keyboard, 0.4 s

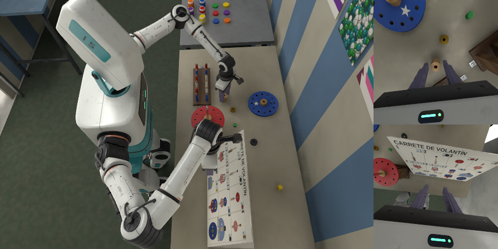R 8 911 339, 0 100 0, -4 0 -100, 48. L 107 1188 834, 0 100 0, -55 0 -84, 49. Base. Camera 1226, -7 87 49, 100 8 0

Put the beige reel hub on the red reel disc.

L> r3 x27
